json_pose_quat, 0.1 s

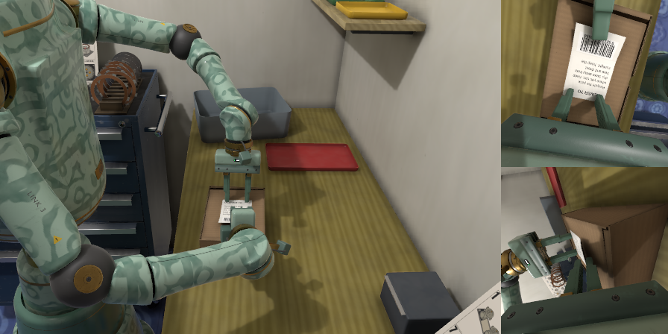R 450 -53 897, -6 93 -37, -4 -38 -93, 8. L 460 52 893, -2 -21 -98, -99 12 0, 40. Base. Camera 391 -805 1507, 10 85 -52, 99 -10 3
{"right": {"position": [0.450, -0.053, 0.897], "rotation": [0.558, -0.829, -0.002, 0.037], "gripper": 0.008}, "left": {"position": [0.460, 0.052, 0.893], "rotation": [0.078, 0.659, -0.744, 0.070], "gripper": 0.040}, "base": [0.000, 0.000, 0.000]}

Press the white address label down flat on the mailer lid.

{"right": {"position": [0.449, -0.067, 0.898], "rotation": [0.556, -0.830, -0.001, 0.040], "gripper": 0.015}, "left": {"position": [0.459, 0.052, 0.889], "rotation": [0.080, 0.659, -0.745, 0.066]}}
